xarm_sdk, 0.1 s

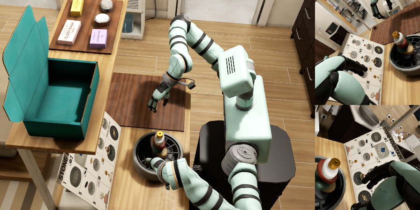R 399 20 259, 1 1 -100, 77 64 1, 38, tips 13 14 105, 20 65 105, 5 64 105. L 380 351 312, 0 0 -100, -65 76 0, 81, tips 13 10 103, 18 -89 104, 3 -90 105. Base. Camera 389 893 1345, 1 -63 -78, -100 -7 4
right.set_servo_cartesian([398.7, 20.0, 259.2, 179.4, 0.0, 129.9])
right.set_gripper_position(403)
right.move_thumb(12.6, 13.7, 104.9)
right.move_index(20.3, 64.8, 105.4)
right.move_middle(5.4, 64.4, 105.0)
left.set_servo_cartesian([380.3, 350.8, 311.6, -179.8, 0.1, -139.7])
left.set_gripper_position(850)
left.move_thumb(12.7, 10.3, 103.3)
left.move_index(17.8, -89.0, 104.3)
left.move_middle(3.4, -89.5, 105.2)
base.move(0.0, 0.0, 0.0)

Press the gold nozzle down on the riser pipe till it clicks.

right.set_servo_cartesian([403.0, -33.5, 262.6, 180.0, 0.3, 129.8])
right.move_thumb(12.7, 13.1, 104.9)
left.set_servo_cartesian([380.2, 351.2, 311.6, -179.9, 0.2, -139.7])
base.move(0.0, 0.1, 0.0)
